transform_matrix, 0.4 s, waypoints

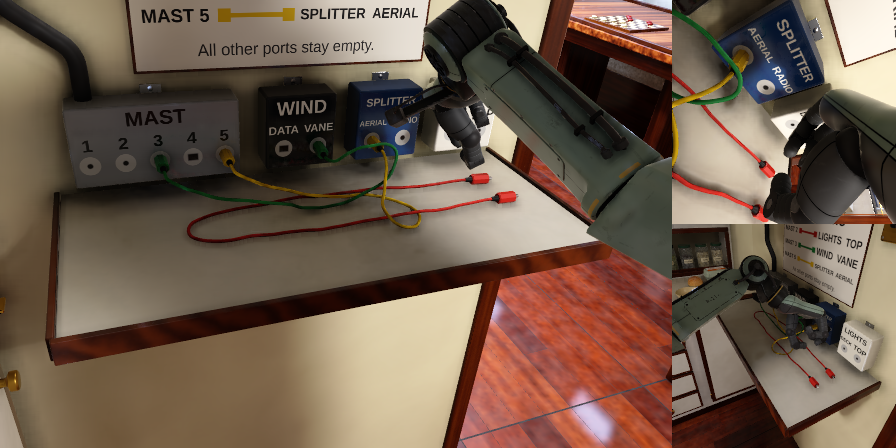R 642 -183 75, -15 -46 -87, 88 -47 10, 12, tips 22 35 129, 23 78 131, 8 52 89, -13 48 80. Camera 160 463 415, 65 -55 -52, -61 -79 6
matrix: 0.460 0.875 -0.147 0.642 0.750 -0.472 -0.464 -0.183 -0.476 0.103 -0.874 0.075; gripper: 0.012; thumb: 0.022 0.035 0.129; index: 0.023 0.078 0.131; middle: 0.008 0.052 0.089; ring: -0.013 0.048 0.080

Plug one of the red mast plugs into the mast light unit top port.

matrix: 0.233 0.965 -0.123 0.634 0.749 -0.258 -0.610 -0.245 -0.620 0.050 -0.783 0.040; thumb: 0.022 0.034 0.128; index: 0.023 0.078 0.130; middle: 0.008 0.052 0.090
